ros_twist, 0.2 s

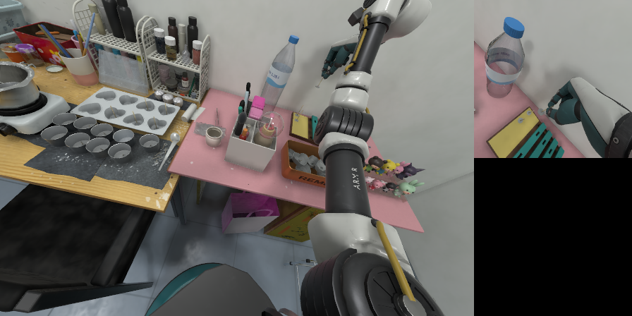R 494 -724 227, 0 0 -100, 87 -49 0, 0, tips 15 40 124, 17 54 125, 6 44 71, -10 40 63, -22 39 57. Base. Head -38 36. Camera 230 -59 429, 39 -49 -78, -57 -79 21

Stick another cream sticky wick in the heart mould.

twist: {linear: {x: 0.039, y: 0.113, z: 0.185}, angular: {x: -0.02, y: 0.01, z: 0.02}}
gripper: {position: 0.000}
thumb: {thumb_x: 0.000, thumb_y: 0.000, thumb_z: 0.000}
index: {index_x: 0.000, index_y: 0.000, index_z: 0.000}
middle: {middle_x: 0.000, middle_y: 0.000, middle_z: 0.000}
ring: {ring_x: 0.000, ring_y: 0.000, ring_z: 0.000}
little: {little_x: 0.000, little_y: 0.000, little_z: 0.000}
cmd_vel: {linear: {x: 0.000, y: 0.000}, angular: {z: 0.00}}
head: {pan: 0.00, tilt: 0.00}
